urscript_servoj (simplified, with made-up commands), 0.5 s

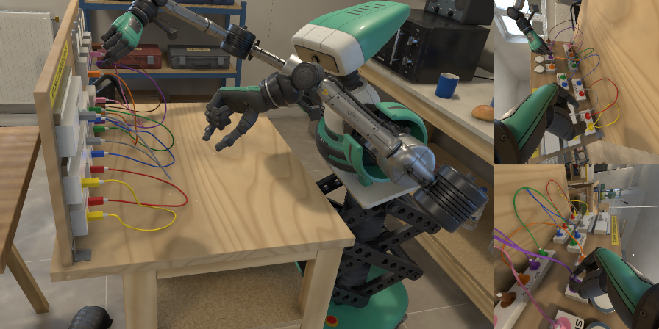R joints 131 33 -81 59 113 -61 -81, 761 -139 211, 73 1 -68, -1 100 0, 1, tips 15 36 125, 16 59 126, 7 45 63, -10 43 56, -22 42 51. L joints 150 80 -93 119 99 -64 -41, 551 268 181, 66 25 -71, -35 94 0, 18, tips 15 -24 124, 15 -70 125, 6 -44 74, -10 -40 66, -22 -39 60. Torso joints 88. Base. Camera 715 1016 569, -26 -83 -50, -96 25 9
right: servoj([2.2795, 0.5786, -1.4178, 1.0214, 1.9679, -1.0608, -1.4054])
right: rq_move(251)
right: set_thumb([0.015, 0.036, 0.125])
right: set_index([0.016, 0.059, 0.126])
right: set_middle([0.007, 0.045, 0.063])
right: set_ring([-0.010, 0.043, 0.056])
right: set_little([-0.022, 0.042, 0.051])
left: servoj([2.6224, 1.3931, -1.6278, 2.0687, 1.7194, -1.1209, -0.7137])
left: rq_move(206)
left: set_thumb([0.015, -0.024, 0.124])
left: set_index([0.015, -0.070, 0.125])
left: set_middle([0.006, -0.044, 0.074])
left: set_ring([-0.010, -0.040, 0.066])
left: set_little([-0.022, -0.039, 0.060])
set_torso([0.088])
set_base([0.000, 0.000, 0.0000])

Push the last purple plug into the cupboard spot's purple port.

right: servoj([2.2745, 0.5341, -1.4071, 0.9397, 1.9731, -1.0762, -1.4450])
right: rq_move(255)
right: set_thumb([0.016, 0.043, 0.122])
right: set_index([0.017, 0.051, 0.122])
right: set_little([-0.021, 0.041, 0.051])
left: rq_move(207)
left: set_thumb([0.015, -0.023, 0.124])
left: set_ring([-0.010, -0.041, 0.065])
left: set_little([-0.021, -0.039, 0.060])
set_base([0.000, 0.000, -0.0001])
